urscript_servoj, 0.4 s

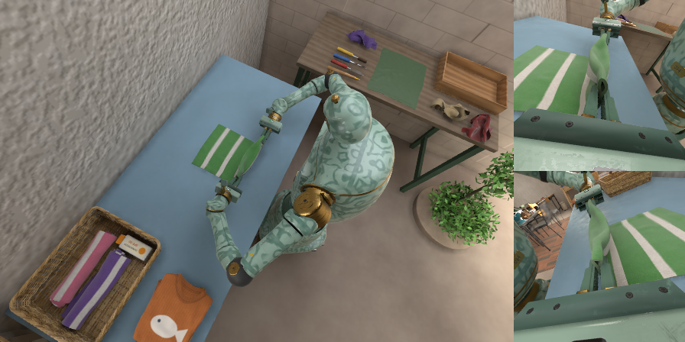R joints 51 62 -76 114 -53 38 -95, 383 -105 77, 2 94 -34, 99 -6 -11, 7. L joints 56 64 -79 107 -47 49 -114, 395 135 79, -4 -94 -33, -100 5 -1, 7. Torso joints 275. Base. Camera 232 576 1148, 9 -43 -90, -90 -43 12
servoj([0.8902, 1.0887, -1.3198, 1.9925, -0.9174, 0.6616, -1.6513]) # right
rq_move(239) # right
servoj([0.9848, 1.1088, -1.3833, 1.8761, -0.8182, 0.8610, -1.9918]) # left
rq_move(238) # left
set_torso([0.275])
set_base([0.000, 0.000, 0.0000])

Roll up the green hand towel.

servoj([0.9156, 1.0194, -1.2490, 1.8414, -0.7512, 0.8587, -1.7765]) # right
rq_move(244) # right
servoj([0.9827, 1.0756, -1.3262, 1.7911, -0.6499, 0.9406, -2.1119]) # left
rq_move(244) # left
set_base([0.000, 0.000, 0.0005])
